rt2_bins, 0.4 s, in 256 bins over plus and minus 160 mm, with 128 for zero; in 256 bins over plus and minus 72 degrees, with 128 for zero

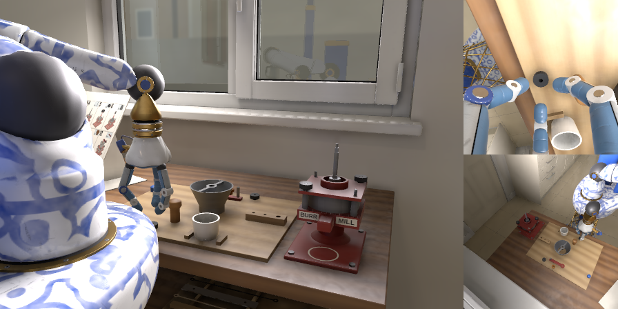R 377 84 64, 0 0 -100, 72 -69 0, 34, tips 0 -25 147, 22 13 147, -22 12 146. Camera -244 -387 352, 89 41 -23, 42 -91 0

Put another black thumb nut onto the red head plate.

0 128 128 103 128 128 128 194 128 128 128 128 128 128 128 128 128
